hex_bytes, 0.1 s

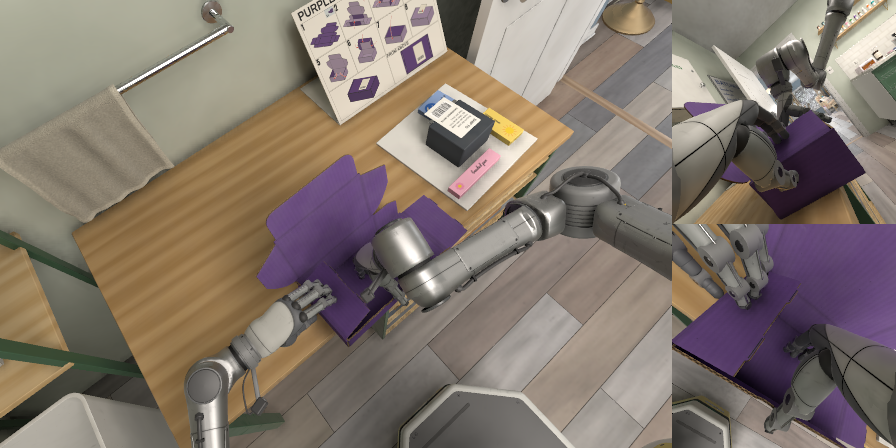R 27 784 236, 26 92 -29, -61 39 69, 104, tips 9 -8 133, 25 113 135, 7 113 136, -11 113 132. L -99 744 181, 53 71 47, -54 71 -46, 53, tips 13 -17 134, 25 -86 135, 7 -87 135, -11 -87 131. Base. Camera 1627, -8 89 44, 100 9 0

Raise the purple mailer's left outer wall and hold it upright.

80080080080080080000080080080080080080080080080080080080080080D7FC81D7FF7F08BC8037DF801800800800800800800800800800800800800
